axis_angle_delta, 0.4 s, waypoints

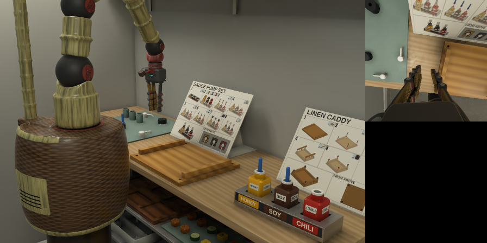R 542 51 187, -1 -1 -100, -12 -99 1, 28. Base. Camera -937 -1148 664, 78 56 -28, 58 -82 0

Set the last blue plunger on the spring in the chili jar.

position: 5.9 14.3 -1.6; rotation: 0.11 -0.07 -0.99 2.0
base: 0.0 0.0 0.0
